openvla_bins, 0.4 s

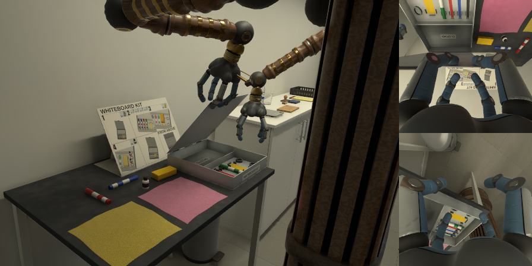R 260 15 1512, -8 96 26, 61 26 -75, 119, tips 0 -69 179, 69 0 179, 0 70 179, -70 0 179. L 50 -129 1188, -36 79 49, 8 55 -83, 50, tips 0 35 179, 35 0 179, 0 -35 179, -35 0 179. Base. Camera 560, 6 -95 -30

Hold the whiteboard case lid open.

123 116 166 122 182 144 156 128 128 128 128 128 128 128 128 128 128 128 128 137 137 124 132 126 132 65 128 128 128 128 128 128 128 128 128 128 128 128 128 128 128
